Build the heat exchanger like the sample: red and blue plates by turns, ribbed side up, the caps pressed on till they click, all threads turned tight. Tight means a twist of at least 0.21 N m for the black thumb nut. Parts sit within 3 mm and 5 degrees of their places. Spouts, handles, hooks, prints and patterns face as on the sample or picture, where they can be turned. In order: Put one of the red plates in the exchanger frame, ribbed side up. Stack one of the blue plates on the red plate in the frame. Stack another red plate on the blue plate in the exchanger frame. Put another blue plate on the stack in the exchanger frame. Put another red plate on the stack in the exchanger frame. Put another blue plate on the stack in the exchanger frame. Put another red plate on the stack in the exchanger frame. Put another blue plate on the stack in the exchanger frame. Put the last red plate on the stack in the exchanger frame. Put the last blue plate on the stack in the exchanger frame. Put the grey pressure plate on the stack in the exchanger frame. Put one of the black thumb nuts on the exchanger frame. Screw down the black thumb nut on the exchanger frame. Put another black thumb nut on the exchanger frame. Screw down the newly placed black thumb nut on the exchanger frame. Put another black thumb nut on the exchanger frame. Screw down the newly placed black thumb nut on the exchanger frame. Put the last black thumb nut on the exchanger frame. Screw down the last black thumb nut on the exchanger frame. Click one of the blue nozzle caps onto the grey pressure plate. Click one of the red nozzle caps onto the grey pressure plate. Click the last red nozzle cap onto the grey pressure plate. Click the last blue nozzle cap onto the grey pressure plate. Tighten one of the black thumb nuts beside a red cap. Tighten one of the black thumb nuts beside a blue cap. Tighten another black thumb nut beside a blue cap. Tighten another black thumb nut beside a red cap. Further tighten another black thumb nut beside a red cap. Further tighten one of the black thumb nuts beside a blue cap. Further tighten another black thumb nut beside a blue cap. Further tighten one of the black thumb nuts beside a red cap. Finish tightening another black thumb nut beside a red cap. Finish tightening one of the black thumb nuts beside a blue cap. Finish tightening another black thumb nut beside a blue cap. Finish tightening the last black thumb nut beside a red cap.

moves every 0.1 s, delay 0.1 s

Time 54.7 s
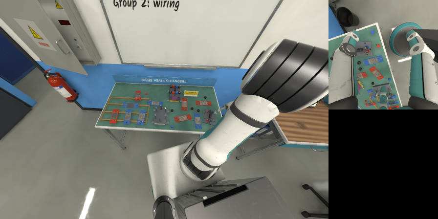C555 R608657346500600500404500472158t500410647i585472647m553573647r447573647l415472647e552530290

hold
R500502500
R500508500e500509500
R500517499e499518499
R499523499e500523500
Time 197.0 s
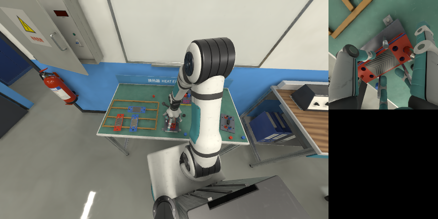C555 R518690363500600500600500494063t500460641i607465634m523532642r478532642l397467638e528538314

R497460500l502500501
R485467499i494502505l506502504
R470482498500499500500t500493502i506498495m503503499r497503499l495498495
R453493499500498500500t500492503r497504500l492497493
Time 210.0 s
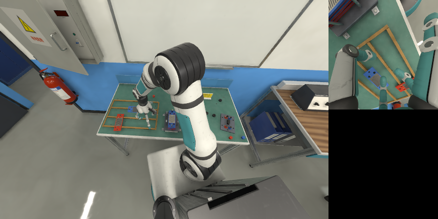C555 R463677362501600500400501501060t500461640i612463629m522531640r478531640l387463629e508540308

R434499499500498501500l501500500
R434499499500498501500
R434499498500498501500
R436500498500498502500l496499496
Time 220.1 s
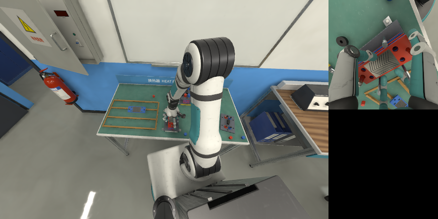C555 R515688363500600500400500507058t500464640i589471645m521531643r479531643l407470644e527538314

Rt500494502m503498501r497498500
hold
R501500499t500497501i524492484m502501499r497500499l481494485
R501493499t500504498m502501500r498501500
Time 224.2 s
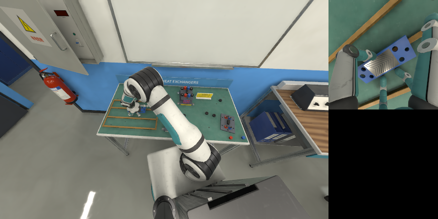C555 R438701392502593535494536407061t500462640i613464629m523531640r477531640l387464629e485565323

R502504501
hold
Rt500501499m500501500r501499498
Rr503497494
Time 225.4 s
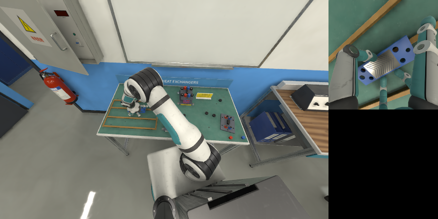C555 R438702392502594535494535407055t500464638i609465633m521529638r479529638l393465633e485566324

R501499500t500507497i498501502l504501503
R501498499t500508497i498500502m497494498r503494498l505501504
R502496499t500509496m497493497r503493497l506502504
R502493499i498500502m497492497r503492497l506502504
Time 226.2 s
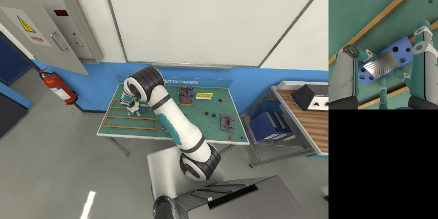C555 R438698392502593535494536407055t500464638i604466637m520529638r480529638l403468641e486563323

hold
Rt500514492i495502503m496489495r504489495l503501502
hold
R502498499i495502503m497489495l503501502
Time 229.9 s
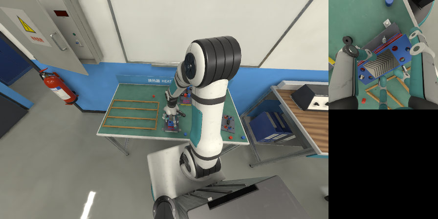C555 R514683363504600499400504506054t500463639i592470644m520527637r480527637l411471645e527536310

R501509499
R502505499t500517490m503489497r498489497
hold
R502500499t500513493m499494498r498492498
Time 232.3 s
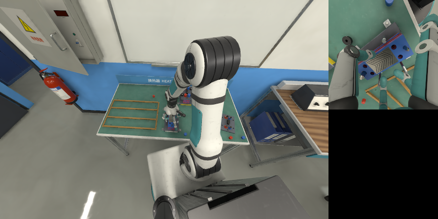C555 R514682363504600499400504506055t500459643i612464630m519527634r481527634l388464629e528535308

R532492499500502501500t500511494i497501503m498497497r502497497l504501503
R548498499500503501500t500502498i499500500m498498500r502498500l501500500
R561499499500504500500t500502495m497496500r503496500
R567500498500504500500t500502493i502499498
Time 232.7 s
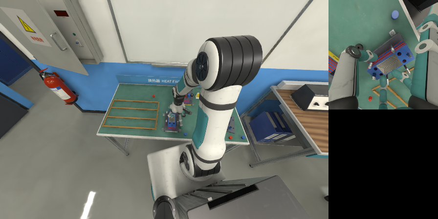C555 R527676363503600499400503509043t500466639i611464631m516522632r484522632l390464631e534532303

R568500498501504500500t500507493l498500499
R567500498501504500500t500510496
R567500498500504499500t500504499
R568500499500504499500t500502500
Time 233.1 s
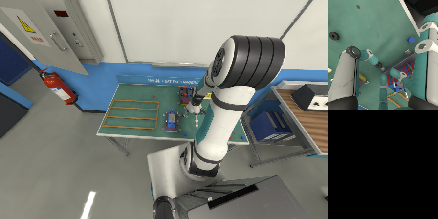C555 R555677363501600500401501515036t500471633i612464630m514520633r486520633l386463628e543533303

R568500499500504500500t500503500
R568500498500505500500t500504498i499500500m498497498r502497498l501500501
R568499499500505499500t500507496i496501503m496494496r504494496l504501504
R567499499500504499500t500499500i500500499m500499500r500500499l501500500
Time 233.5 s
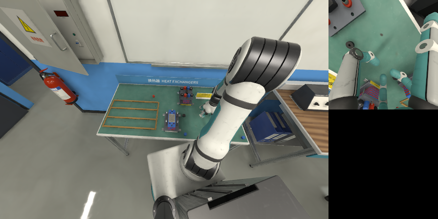C555 R584677362500600500402500521032t500475632i612463629m514519633r486519633l387463629e554535305

R567500498500504499500t500500501i504499496m501502501r499502501l500500499
R566501498500504500500t500498502i507498493l498499498
R564503499500504500500t500500501
R556512499500504499500i504499496
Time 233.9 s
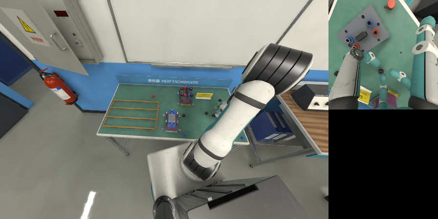C555 R613677362499600500404499527030t500476632i609464632m513518632r487518632l388464630e567541308

R545523499500503499500
R528534499
R513538500
R503530500
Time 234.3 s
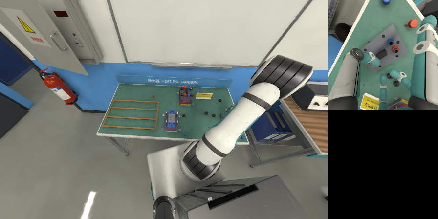C555 R633686361499600500405499531031t500476633i610464632m513519632r487519632l387463629e581551314

R500517500
R499506499
hold
hold
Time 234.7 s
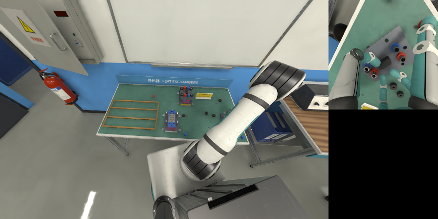C555 R634695361500600500405500531031t500476633i610464632m513519632r487519632l387463629e585556317

R499499500
hold
hold
R498499499
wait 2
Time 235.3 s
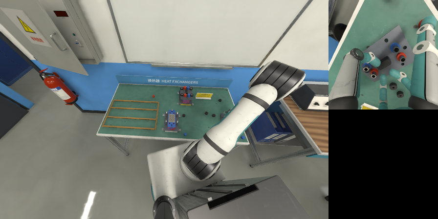C555 R633696361500600500405500531031t500476633i610464632m513519632r487519632l387463629e584556317

hold
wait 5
R498504499501501500500
R498509499
R499513499
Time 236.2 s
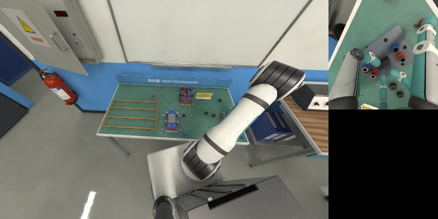C555 R633697361500600500405500532031t500476633i610464632m513519632r487519632l387463629e585556317

R499513500t500502500i503499497m499499500r501499500
R499510499m500499500
R499506499t500505497i501500499m498496498r502496498l502501502
Rt500500499i503499497m501500500r499500500l500501500
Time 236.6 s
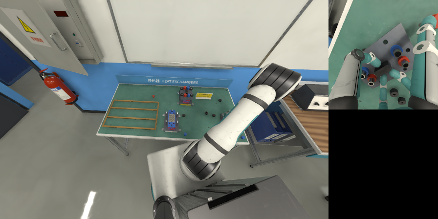C555 R633702361500600500405500532028t500478632i610465632m513518632r487518632l387463629e587559319

Rt500503498i502499498m498497498r502497498l501501501
Rt500499502i504499496m500500501r500500501l499500499
R499500500t500503502m498497501r502497501l499499499
Rt500503502m498498502r502498502
Rt500504501m497497501r503497501
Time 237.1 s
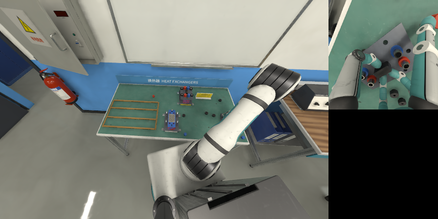C555 R633703361500600500405500532024t500480632i609465633m512516632r488516632l388464630e587559319

Rt500500499m497496500r503496500
Rt500499499m497496499r503495499
Rt500504498m498497498r502497498
R500499499t500512493i501499499m495493493r505492493l503501503
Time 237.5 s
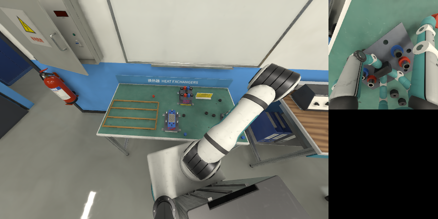C555 R633703362500600500405500532018t500481633i609465633m509513633r491513634l387463629e587559319

Rt500519487i498500501m492489489r508488488l506502505
Rt500519484i495501504m491486486r509486485l506502505
Rt500519485i494502505m492485487r508484486l506502505
Ri496501503m493484487l506502505
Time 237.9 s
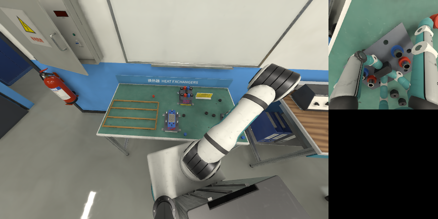C555 R633703361500600501405499532015t500484633i605466636m507514632r493514633l392465633e587560319

Ri498501502l506502505
Ri498501501l506502504
Rr507483486l506502504
hold
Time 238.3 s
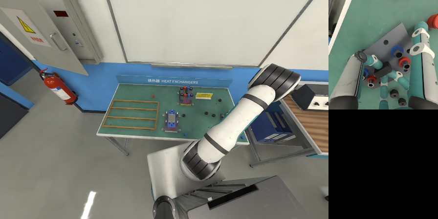C555 R633703361500600500405499532015t500484633i601467640m507514632r493514633l398467639e587560319

Ri502499499m494483487l506502503
R499497499
R499495499
R499491499t500519484m495483486r506483485l505502502
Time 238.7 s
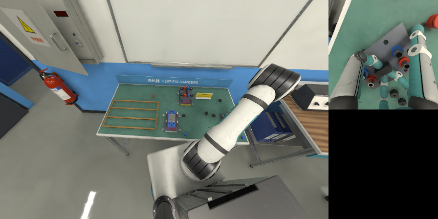C555 R633703361500600500405499532015t500484633i598468641m507513633r493513633l406469643e587559319

R500486499
R500483500
R500481500
R499487499m496482486r505482485l501500501
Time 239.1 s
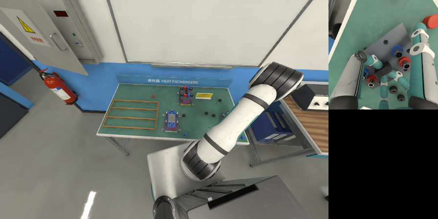C555 R633699361500600501405500532015t500484633i600468640m507513633r493513633l410471644e585557318

R499493499
hold
hold
R495492499
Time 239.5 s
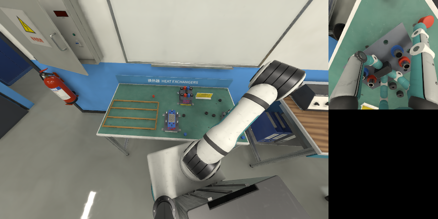C555 R633696361500600500405500532015t500484633i600468640m507513633r493513633l410471645e584555317

R488484499500499500500
R473469500500498500500
R457458500500497500500t500519483m497482486r504482485
R445457500500497499500
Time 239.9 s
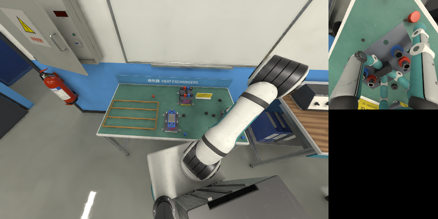C555 R624687361500600500405500530015t500484633i600467640m507513633r493513633l410471645e579550314

R439464500500496500500
R437478501500496501500
R437490501500496501500m498482486r503481485
R436497501500496501500
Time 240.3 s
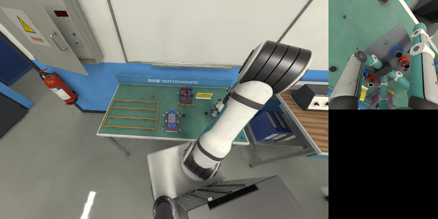C555 R599675362500600501403500525015t500484633i600467640m507513633r493513633l410471645e561538306

R436498501500496501500
R436498500500496500500
R436498500500496500500t500519484m499482487r502481485
R436498500500496501500
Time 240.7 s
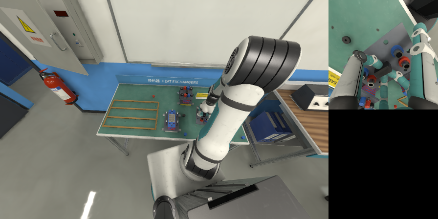C555 R571675362501600500402501519015t500484633i600467640m507513633r493513633l410471645e549533303

R437498501500496501500
R437499501500496501500
R437498501500496501500
R438498501500496501500
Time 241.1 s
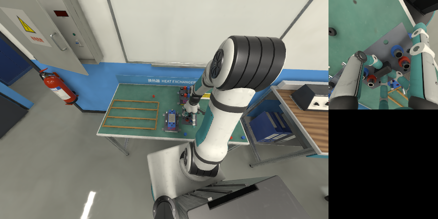C555 R544675363501600500401501513015t500484633i600467640m507513633r493513633l410471645e540532301

R440498501500496501500t500519483m500482487r501481485
R448498500500496501500
R460499500
R475500500499499501500
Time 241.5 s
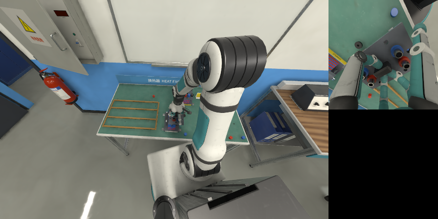C555 R521675363501600501400501507015t500484633i600467640m507513633r493513633l410471645e533532301

R488500500499499501500t500519484m501481488r500481486
hold
R500498500
hold
hold
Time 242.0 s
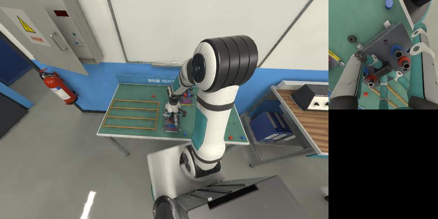C555 R515676363500600500400500506015t500483633i600467640m507513633r493513633l410471645e530533302

hold
hold
R502498499
R503498499
Rt500520483m501482488r500481487
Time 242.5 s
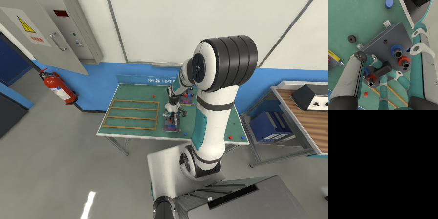C555 R515676363500600500400500506015t500483634i600467640m508512633r492513633l410471645e530533303

hold
hold
R500498499501500501500
hold
R500499499
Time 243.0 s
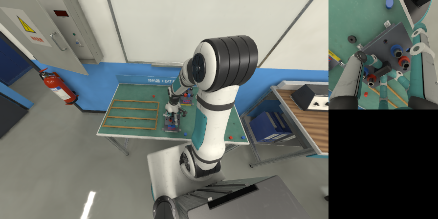C555 R515676363500600500400500506015t500483634i600467640m508512633r492512633l410471645e530533302

R500501500t500520482m502482488r499481487
R501502500
R501503499
R501504499
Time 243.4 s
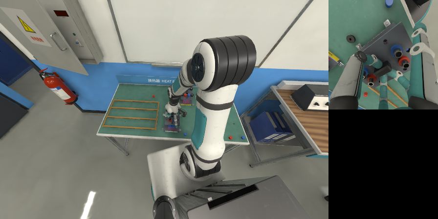C555 R515677363499600500400499506015t500483634i600467640m508512633r492512633l410471645e530533304

R501504499
R501505499
R501507499
R501508499m503482488r498481487
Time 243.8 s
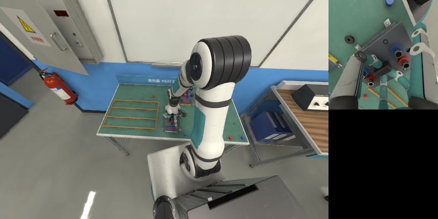C555 R515680363499600500400499506015t500483634i600467640m508512633r492512633l410471645e529534306

R501508499
R501505499
R501502500
R501500500
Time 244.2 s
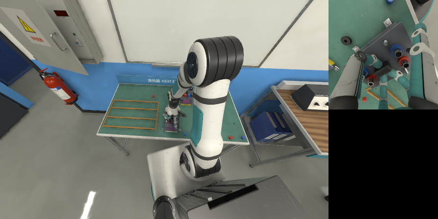C555 R515684363499600500400499506015t500483634i600467640m508512633r492512633l410471645e529536309

R501501499t500516487m500487492r501486491
Rt500506496m500496498r500495498
Rt500500499m500500501r500501500
Rt500499500m501501500
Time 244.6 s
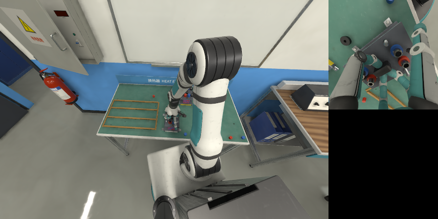C555 R515685363499600500400499506016t500482634i600467640m508512633r492512633l410471645e528536310

Rm501501500r499501500
Rt500499500m501501500r498501500
Rt500497500m502503500r497503500
Rt500495499i504499497m504505500r496505500l492497496
Rt500497499i507498495m503504500r497504500l487496492
Rt500500499i507498495m502502500r498502500l487496492
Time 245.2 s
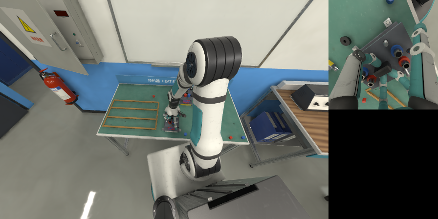C555 R515685363499600500400499506023t500478634i600467640m510515633r489516633l409470645e528536311

Rt500502499i507498494l487496491
Ri505498495l489497492
Rl491497493
Ri503499497
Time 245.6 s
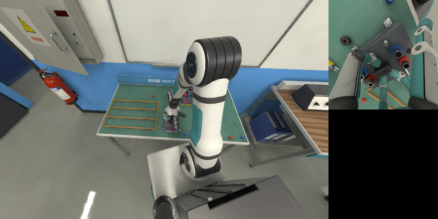C555 R515685363499600500400499506027t500479633i606466635m512517633r488517633l393465634e528536311

Rl497499497
hold
hold
R501495499i505499496l498499498
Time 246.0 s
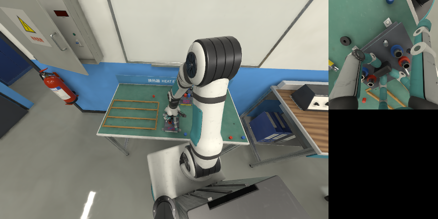C555 R515685363499600500400499506027t500479633i605466636m512517633r488517633l389464631e528536311

R501491499l497499497
R501483499
R501477500i504499496
R501479499i504498496
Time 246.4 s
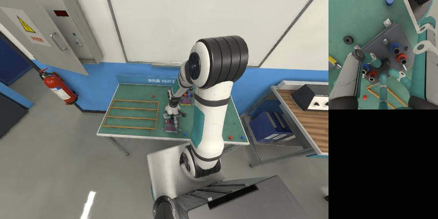C555 R515680363499600500400499506027t500479633i609465633m512517633r488517633l388464630e529534307

R501487499
R501494500500500501500
Ri503499497
hold
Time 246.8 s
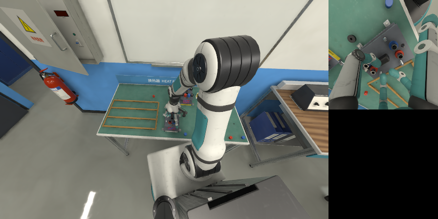C555 R515675363499600501400499506027t500479633i611464631m512517633r488517633l388464630e531532302

hold
Rt500497502m502502502r498502502
Rt500483511m510514511r490513511
Rt500462517m525534517r475534517
Rt500445513m532544513r468544513
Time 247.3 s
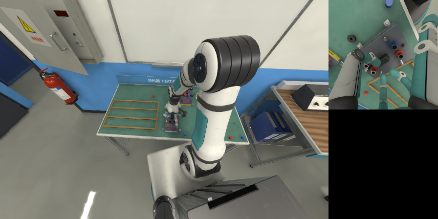C555 R515675363499600500400499506035t500474636i611464631m515521637r485520636l388464630e531532302

Rt500450503m529540503r471540503
Rt500467497m518525497
Rm510514496r490514496
Rm505506498
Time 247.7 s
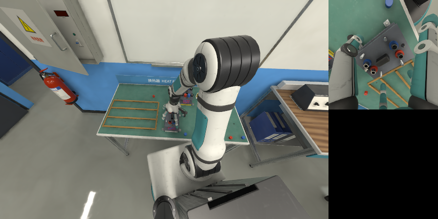C555 R515675363499600500400499506150t500415648i611464631m548567649r452566649l388464630e531532302

hold
hold
R501495499t500507500m498498500r502497500l499500499
R501491499500501500500t500510500m496495500r505494500
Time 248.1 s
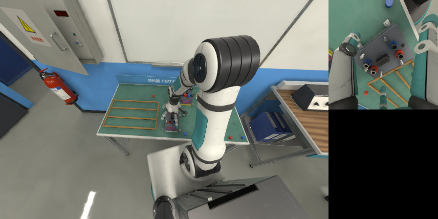C555 R515675363499600500400499506158t500410647i611464631m553572647r447573647l388464630e531532302

R502492500500503500500t500511500m494492500r506492500
R503496501500505500500t500509500m494492500r506491500
R506499502500511499500t500507500m494492500r506491500
R508500504499516499500t500505500m494492500r506491500
